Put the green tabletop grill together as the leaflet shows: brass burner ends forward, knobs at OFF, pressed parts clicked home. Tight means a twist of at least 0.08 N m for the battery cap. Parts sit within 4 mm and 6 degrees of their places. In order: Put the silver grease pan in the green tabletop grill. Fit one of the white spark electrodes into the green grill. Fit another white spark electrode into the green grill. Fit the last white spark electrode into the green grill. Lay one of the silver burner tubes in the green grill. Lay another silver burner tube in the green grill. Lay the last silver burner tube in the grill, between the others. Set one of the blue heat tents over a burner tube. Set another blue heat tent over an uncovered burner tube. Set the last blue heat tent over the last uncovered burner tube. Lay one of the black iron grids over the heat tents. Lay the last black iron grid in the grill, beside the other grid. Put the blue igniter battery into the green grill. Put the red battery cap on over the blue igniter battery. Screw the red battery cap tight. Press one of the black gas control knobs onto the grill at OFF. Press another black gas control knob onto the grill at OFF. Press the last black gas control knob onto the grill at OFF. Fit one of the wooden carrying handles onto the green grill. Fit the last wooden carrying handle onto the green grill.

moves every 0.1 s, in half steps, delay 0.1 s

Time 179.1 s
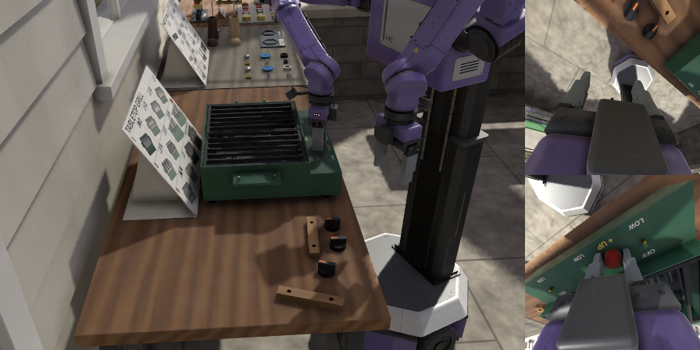C532 R538683566500600500481500402037e514592638 L571661493500600500452500588077e620540514

R500500500500352500487e492540519
R500500500500392500500
hold
R500500500
R500500500500504500500
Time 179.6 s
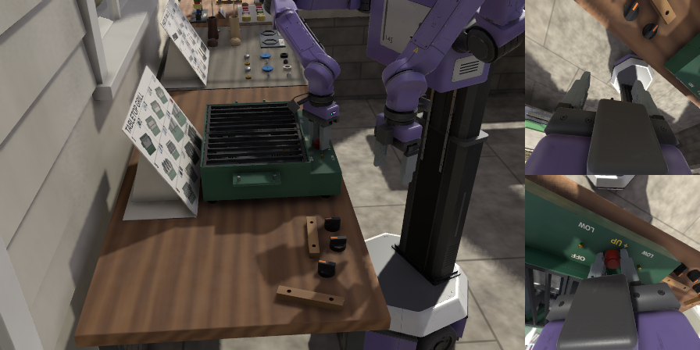C532 R538683566500600500566500424029e512599640 L571661493500600500452500588077e620541514

R500500500500548500500
R500500500500596500500e503478492
R500500500500632500500
R500500500500650500500e508464486
R500500500501656498500
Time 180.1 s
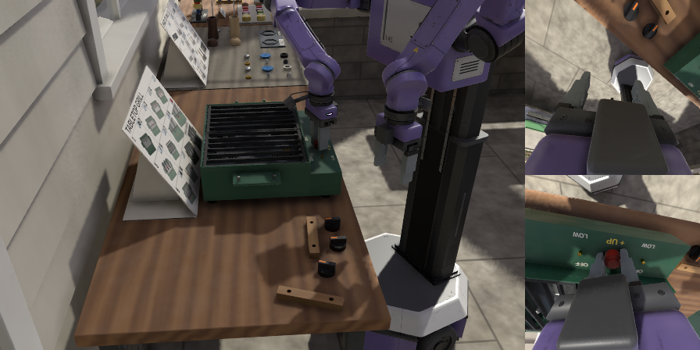C532 R538683566500600500530500405029e513596639 L571661493500600500452500588077e620540514

R500500500501656498500e512458484
R500500500501658498500
R500500500500658500500e515456483
R500500500500658500500
R502500501501656498500e521456478
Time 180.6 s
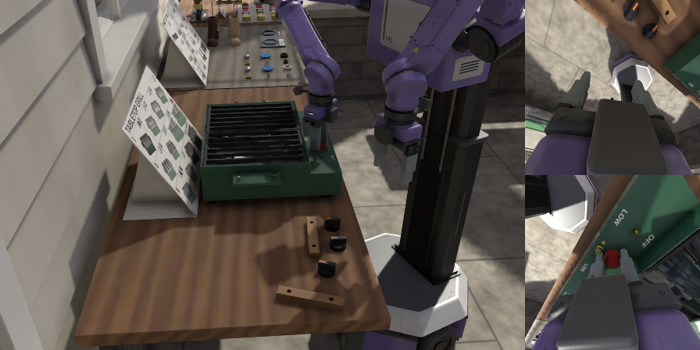C532 R538683566500600500428500430029e516587635 L571661493500600500452500588077e620540514

R502500501501656498500
R502500501501656498500e528452475
R502500501501658498500
R502500501501658498500e533454472
R502500501501658498500
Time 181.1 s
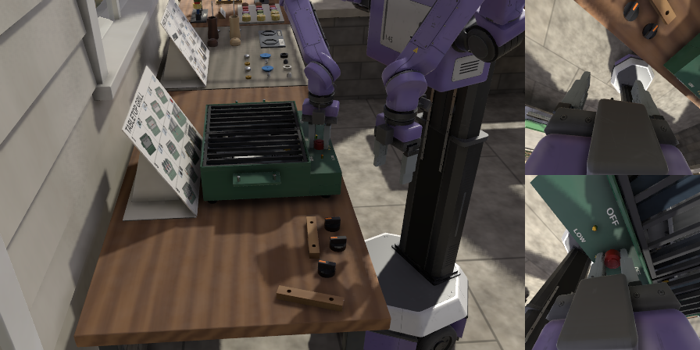C532 R538683566500600500410500544029e523575628 L571661493500600500452500588077e620540514

R502500501500656497500e542454469
R502500501498656499500e549454466
R502500501500656500500
R502500501500658500500e557460462
R502500501500658500500
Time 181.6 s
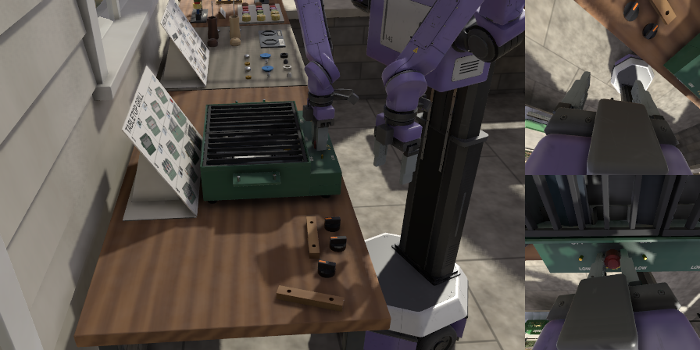C532 R537683566500600500489500599029e530567623 L571661493500600500452500588077e620540514

R502500501500656500500
R502500501500648500500e560472465
R502500501500608500500
hold
hold
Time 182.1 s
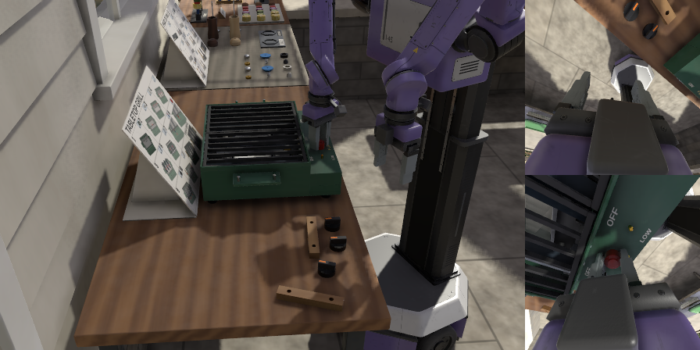C532 R537683566500600500581500559029e542561615 L571661493500600500452500588077e620540514

hold
hold
hold
R502498501500450500510
R502498501500402500508
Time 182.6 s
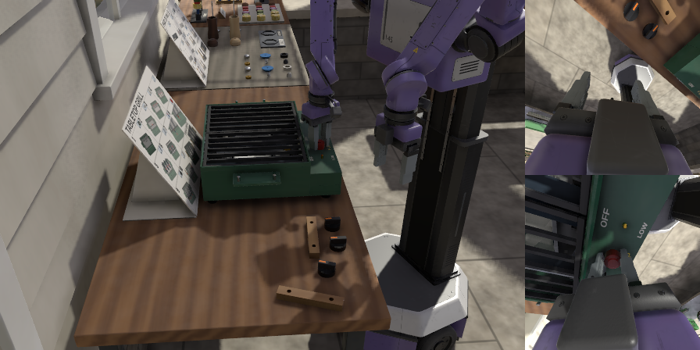C532 R537683566500600500585500552029e543560615 L571661493500600500452500588077e620540514

R500498500500362500500e440526535
R500500500500348500500
R498500499500344500500
R498500499499344502500e438544542
R498500499499344502500
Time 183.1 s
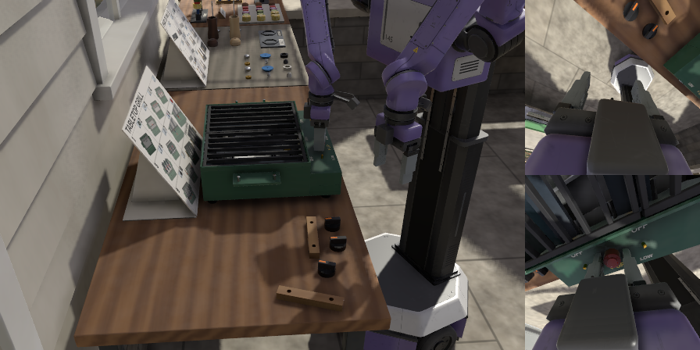C532 R538683566500600500495500600037e531566622 L571661493500600500452500588077e620540514

R500500500499344502500
R499500502500344500500e450552538
R499500502500344500500
R497500500500344500500e457558536
R497500500499344502500
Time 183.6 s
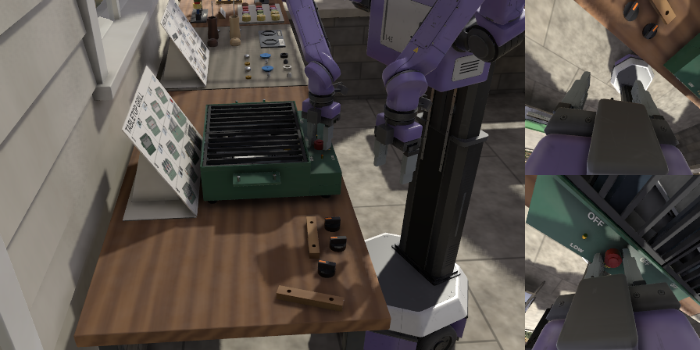C532 R538683566500600500408501539037e521577630 L571661493500600500452500588077e620540514

R500500500499344502500e469552529
R500500500499344502500
R500500500500344500500e478550524
R500500500500344500500
R500500500499344502500e483550520
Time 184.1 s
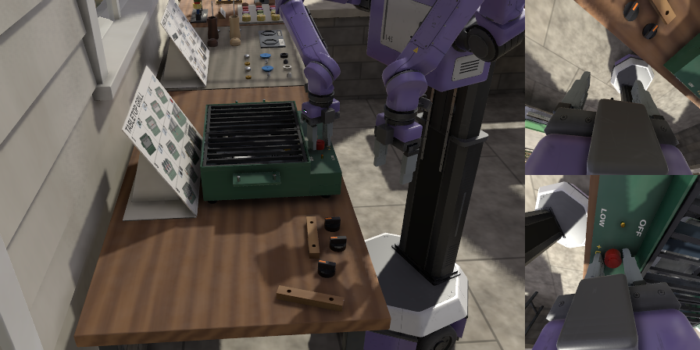C532 R538683566501600500417500444037e516585635 L571661493500600500452500588077e620540514

R500500500499342502500
R500500500499342502500e487548518
R500500500499342502500
R499500502499344502500e491546516
R499500502499352502485
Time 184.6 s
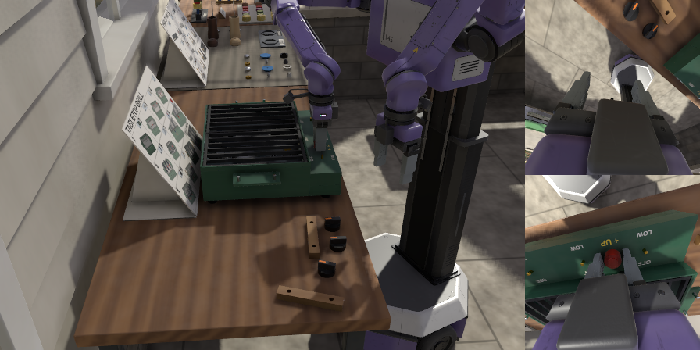C532 R538683566500600500514500401037e513594639 L571661493500600500452500588077e620540514

R500500500500394500500
R500500500500440500500
hold
R500502500500502500492
R500502500500548500500e500496500
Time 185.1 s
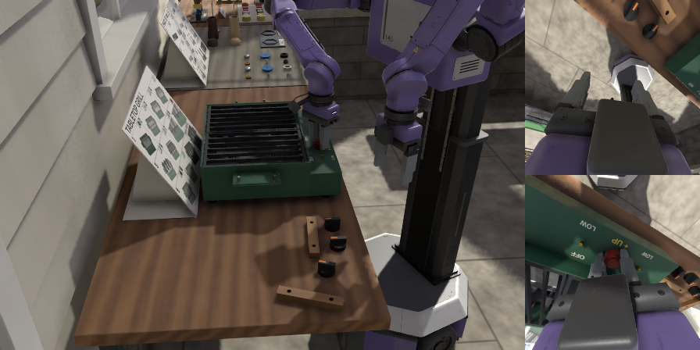C532 R538683566500600500566500425029e513599640 L571661493500600500452500588077e619540514

R500502500500598500500
R500502500500634500500e505470489
R500502500500650500500
R500500500500654500500e508460489
R500500500500656500500
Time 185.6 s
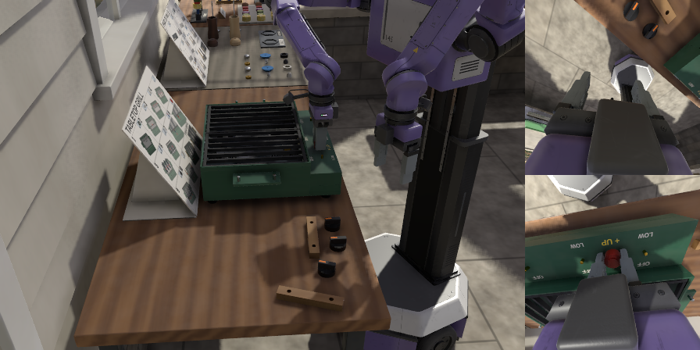C532 R538683566500600500498500400029e513594639 L571661493500600500452500588077e620540514

R500500500500658500500e513460482
R500500500500658500500
R500500500500658500500e517456480
R502500501500656500500
R502500501500656500500e522452479
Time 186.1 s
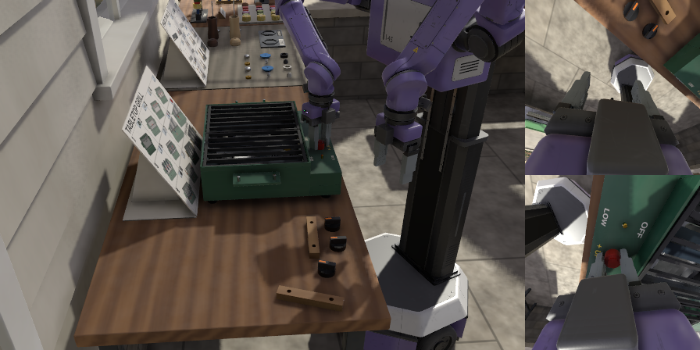C532 R538683566500600500405500468029e517584634 L571661493500600500452500588077e620540514

R502500501500656500500
R502500501500658500500e531454471
R502500501500658500500
R502500501500658500500
R502500501501656498500e545452466
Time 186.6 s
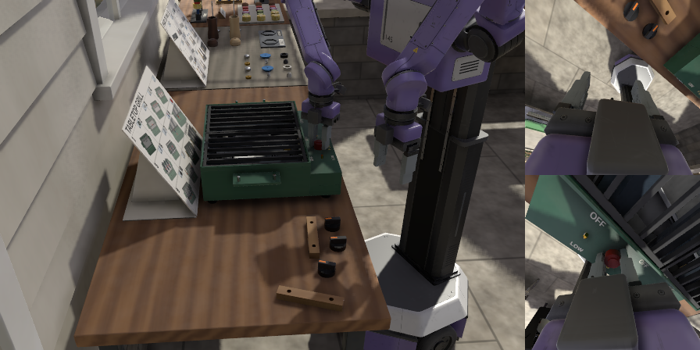C532 R538683566500600500430500571029e524573628 L571661493500600500452500588077e620540514

R502500501501656498500
R502500501501656498500e550458465
R502500501500658500500
R502500501500658500500e557462462
R502500501500658500500
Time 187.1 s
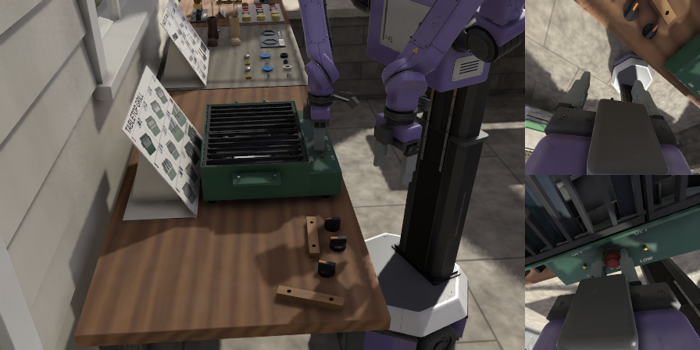C532 R538683566501600500533500595029e535564620 L571661493500600500452500588077e620540514

R502500501500650500500
R499500502500610500500
R499500502500562500500
hold
hold
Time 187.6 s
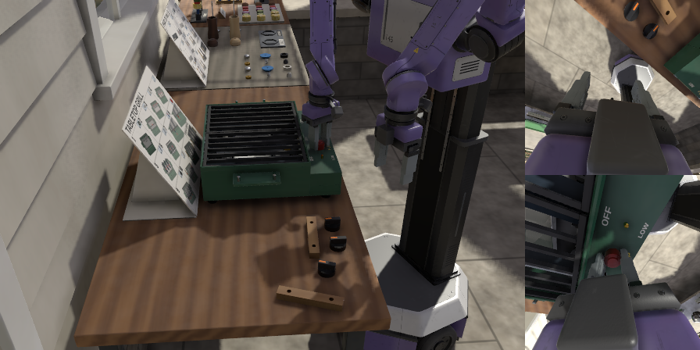C532 R538683565500600499585500552029e543560615 L571661493500600500452500588077e620540514

hold
hold
R500500503500502500513 L479518495500508500460
L454540489500518500460
L422566481500530500468
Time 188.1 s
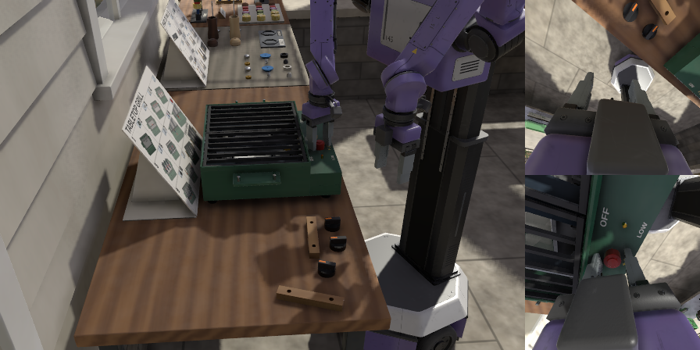C532 R538683566500600499586500551042e543560615 L570662493500600500454500589051e619541513

R498494499 L401584473500538500500
R498468499e498482520 L387596468500544500500
R496434502500498500500e498464540 L387598468500544500500
R484410515500490500500e492450563 L403584474499538502500
R465404534500480500500e480450582 L426564483499530502500
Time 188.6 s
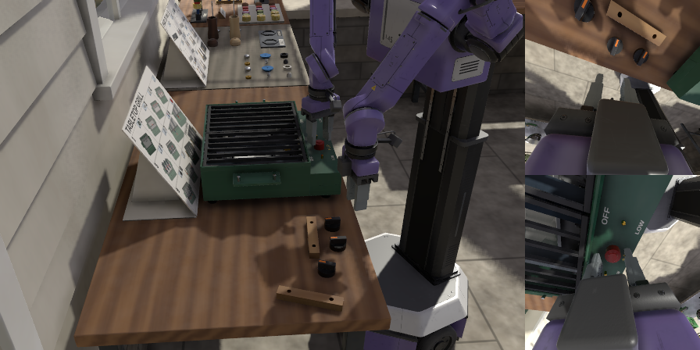C532 R537677566500600499586500551042e543558617 L549680487501600500479500598034e602557504

R436424565500462500500e459466601 L453538490
R407452591500446500500e440486617 L476518495499510502500
R386474610502434501500e429504629
R380484618503430500500e430516634
R378486621503430500500e438526638
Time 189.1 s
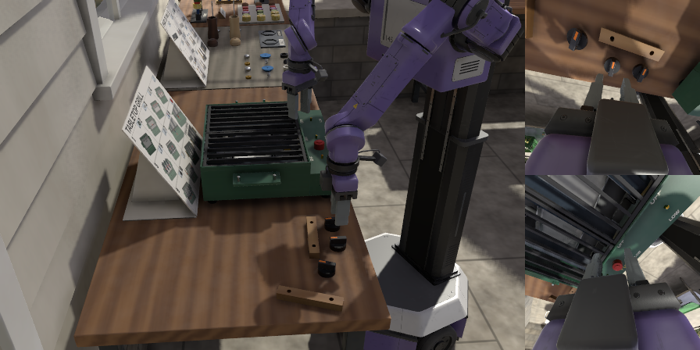C532 R521665581500600499565501576042e535551638 L542686485501600500490500599034e594568501

R376488620502430501500e449536639
R377488619502430501500e460542637
R380488615502430501500e470548627
R396490603502440501500e482544603
R417492581502452501500e489536576
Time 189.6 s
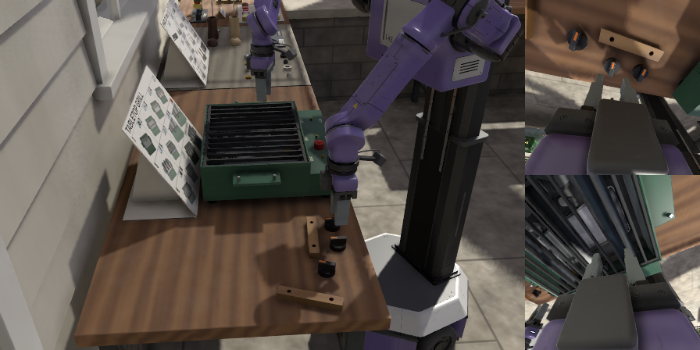C532 R497662605500600499521501598042e524558667 L542686485500600500490500600034e594568501

R449496550502470501500
R475498524
hold
hold
hold
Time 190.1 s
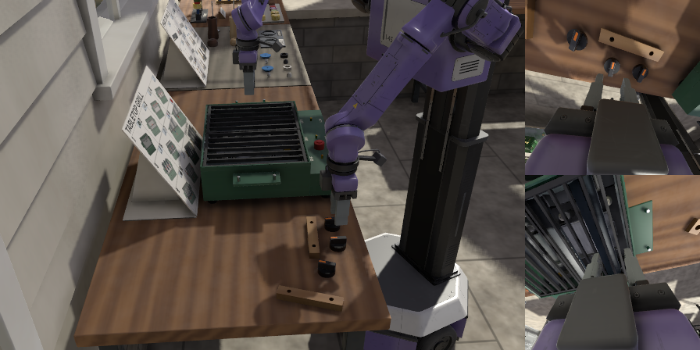C532 R488661613500600500504500600042e523563677 L542686485500600500490500600034e594568501

hold
hold
L501532498500506500500
L502564497500510500500
L504590498
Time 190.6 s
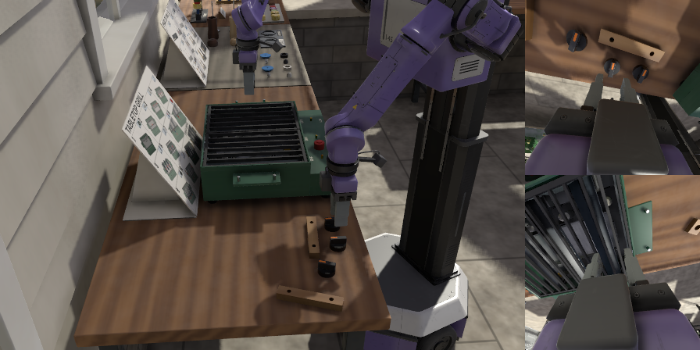C532 R488661614500600500504500600042e523563677 L542688485500600500491500600034e594568501

L501592498
L500572500
L500544500
hold
L502506501
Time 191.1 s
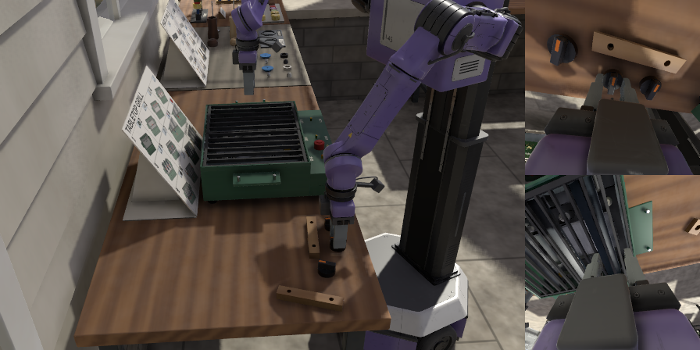C532 R488661613500600500504500600042e523563677 L542703485500600500494500600034e589580499

hold
L500502500500502500466
L500500500
hold
hold
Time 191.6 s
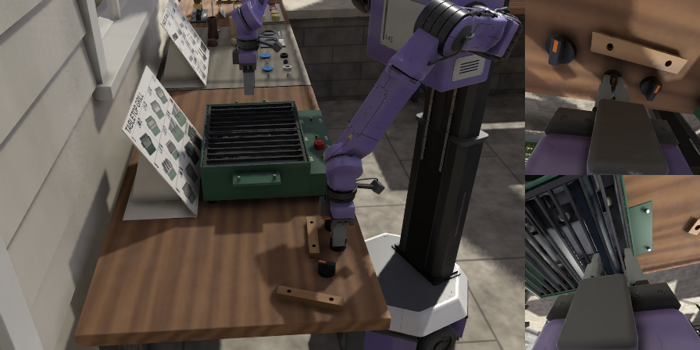C532 R488661613500600500504500600042e523563677 L542704485500600500495500600011e589580499

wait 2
L500468507
L499436519
L496412556
L496408598
L493414633e500412569
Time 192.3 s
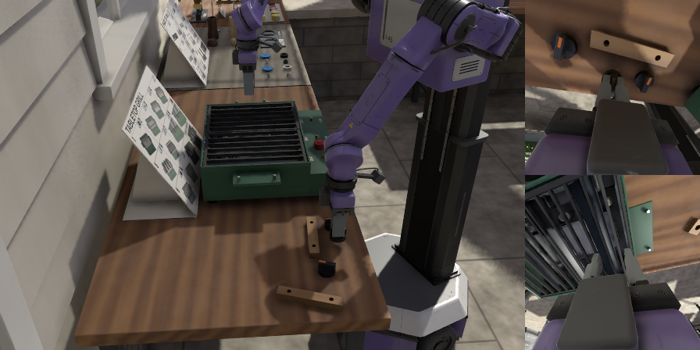C532 R488661613500600500504500600042e523563677 L542696488500600500495500600011e590573501

L491420649e497418579
R499500502 L491426656
L491428659
L492436662503498500500
L493446663
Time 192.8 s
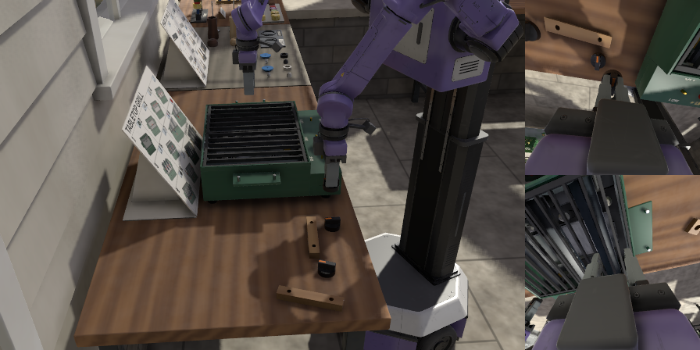C532 R488661613500600500504500600042e523563677 L540679517500600499495501600011e589556518

L493462660
L493480646
L495510610
L497536569
L500538534
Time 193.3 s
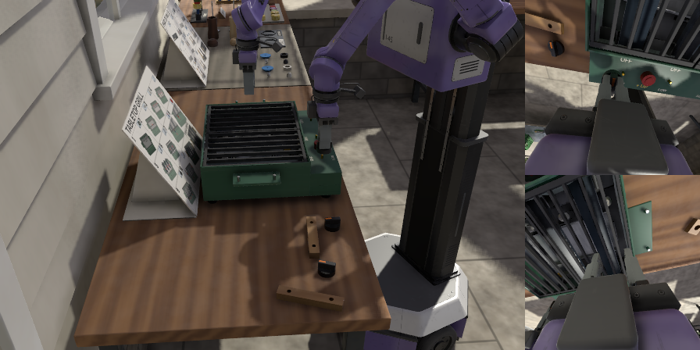C532 R488661614500600500504500600042e523563677 L538673549500600500494500600011e586551538

hold
L499508504
hold
hold
L500500500
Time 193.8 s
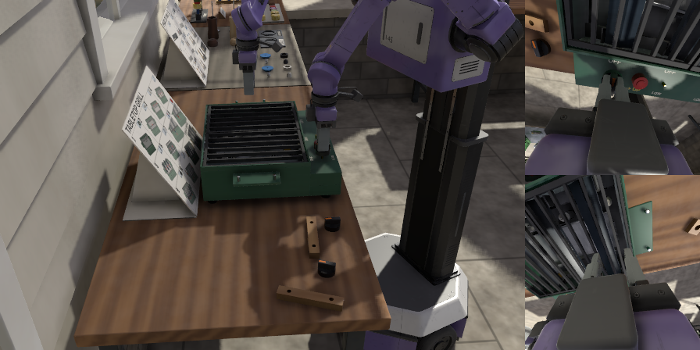C532 R488661613500600500504500600042e523563677 L538677551500600500494500600011e584553539

hold
hold
L498502499
L498506499
L498512499
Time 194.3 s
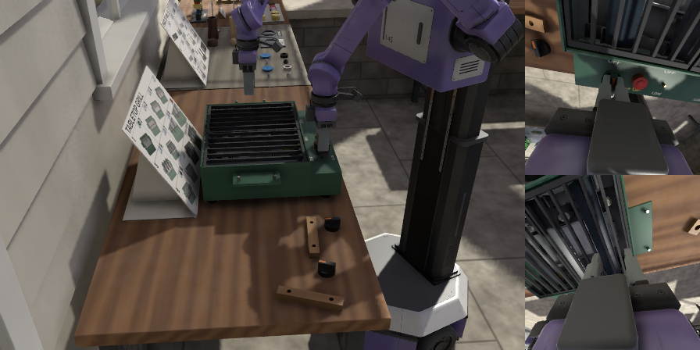C532 R488661613500600500504500600042e523563677 L538677551500600500494500600011e584553539

L500516500
L500514500
hold
hold
hold
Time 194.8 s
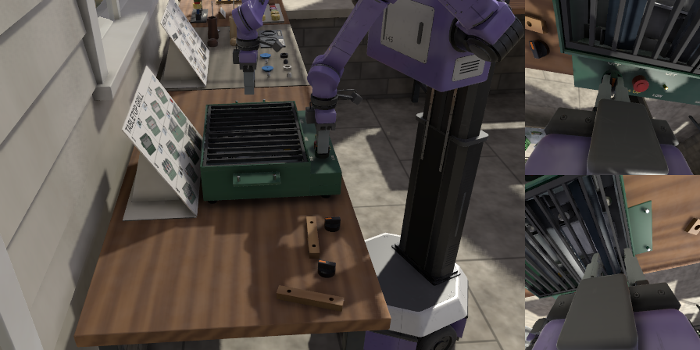C532 R489661614500600500504500600042e523563677 L538679551500600500494500600011e583554540

hold
L500518500
L500528500
L500534500
L498532499
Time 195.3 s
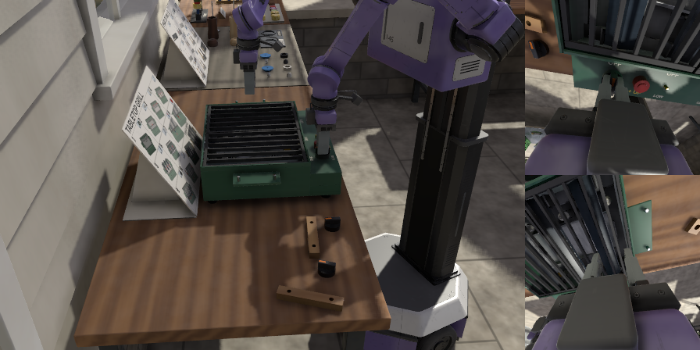C532 R489661614500600500504500600042e523563677 L538681551500600500494500600011e581555540

L500508500
L500496500
L500494500
hold
hold
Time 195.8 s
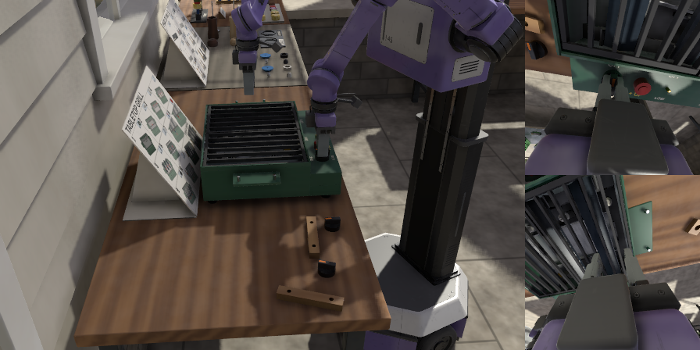C532 R488661613500600500504500600042e523563677 L538681551500600500494500600011e582555540

hold
R490500527 L500496500500500500513
R479500556 L500498500
R465500596e516516573
R459500618e522526590 L500498503
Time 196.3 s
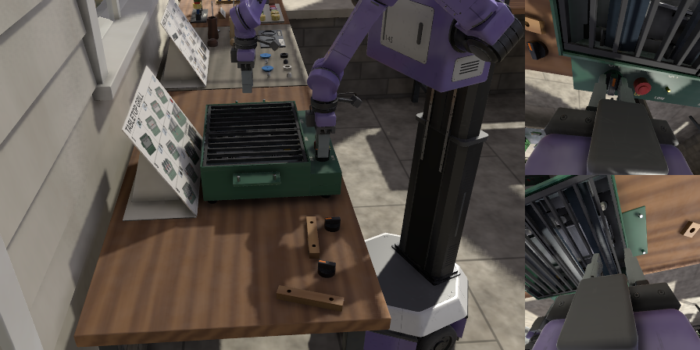C532 R486661618500600500504500600042e524563679 L538681551500600500494500600024e582555540

R460500614e522528585 L500472500
R468502593e521524567 L501446496
R481500558 L502438477
R493500527 L505450452
L506484416
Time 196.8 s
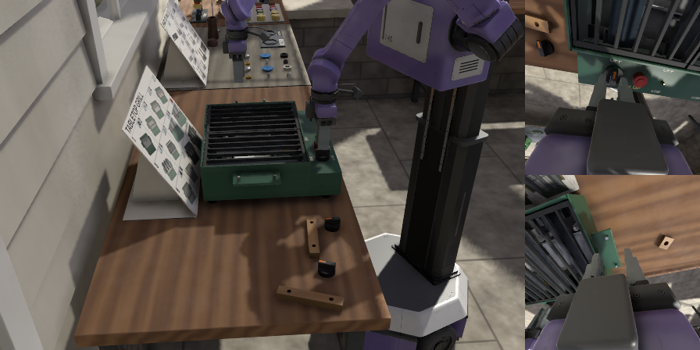C532 R480661638500600499504501600042e528568695 L538672548500600500494500600024e587550537

L507518384500498500510e509516425
L510544364
L510554357
L511556352
L511554358
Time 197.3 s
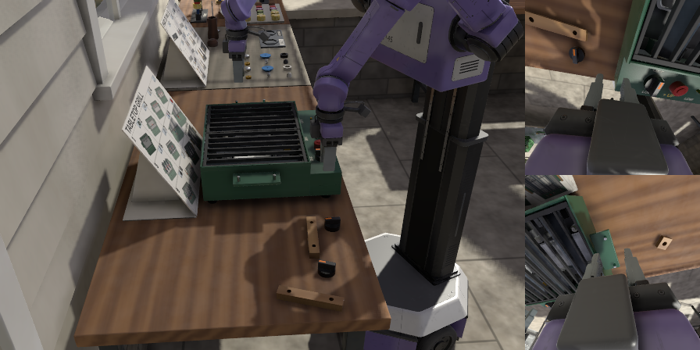C532 R479661638500600500504500600042e528568695 L539678525500600501494499600034e588554524

L510546377497498500500
L509538405
L505522442
hold
L500502490
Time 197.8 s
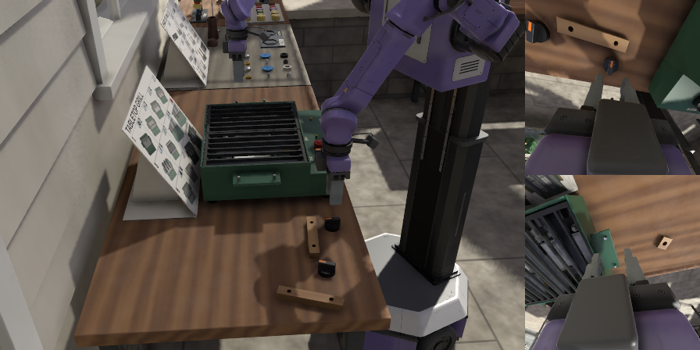C532 R480661638500600500504500600042e528568695 L541686504500600500493500600034e589563510

hold
L500500500
hold
hold
hold
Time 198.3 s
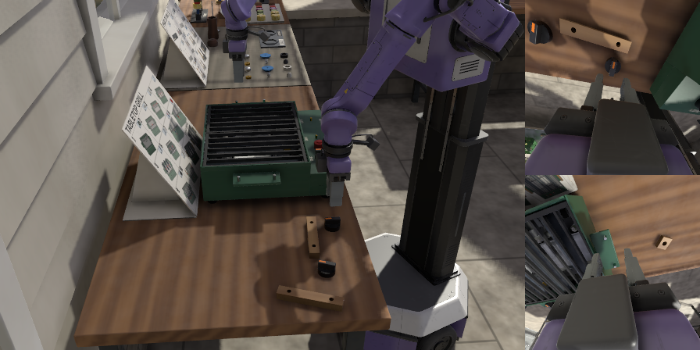C532 R480661638500600500504500600042e528568695 L541686504500600500493500600034e589563510

hold
L499498502
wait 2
L500532500
L500564500
L502590501
L500592500500502500500
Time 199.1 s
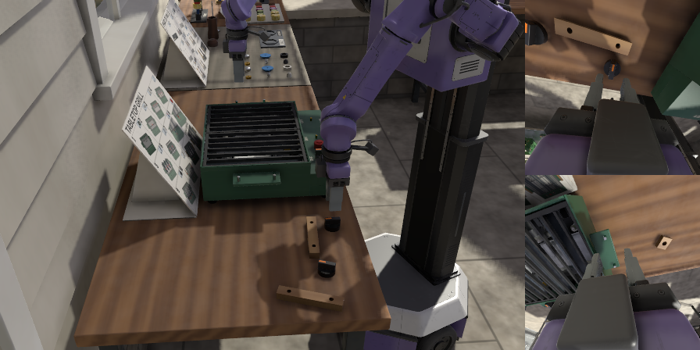C532 R480661638500600500504500600042e528568695 L541694504500600500492500600034e585568510

L500572500
L500544500
L500520500
hold
hold
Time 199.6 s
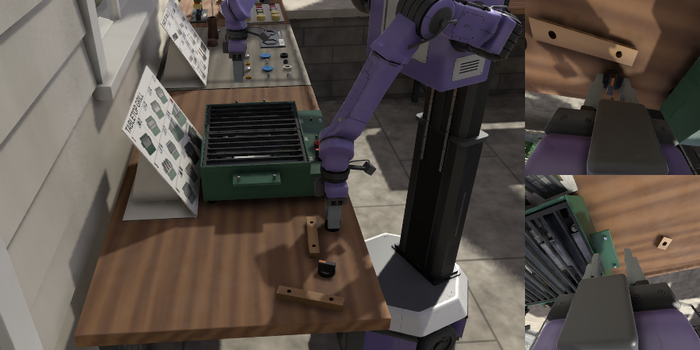C532 R480661638500600500504500600042e528568695 L541704504500600500493500600034e582575510

L500500500500500500466
hold
hold
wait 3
L500472500
L500440500
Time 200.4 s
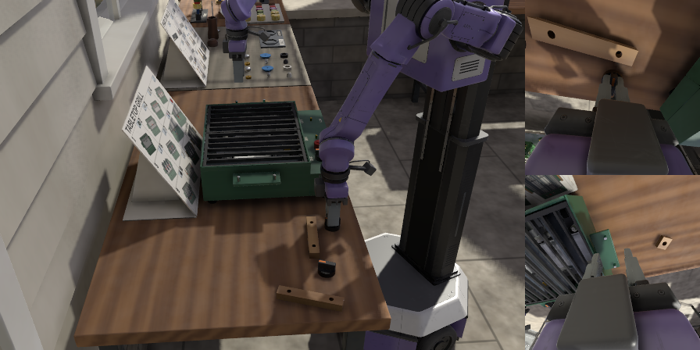C532 R480661638500600500504500600042e528568695 L541704504500600500494500600011e582575510

L500400500e544428497
L502374501
L502358501
L502358501
L502376501
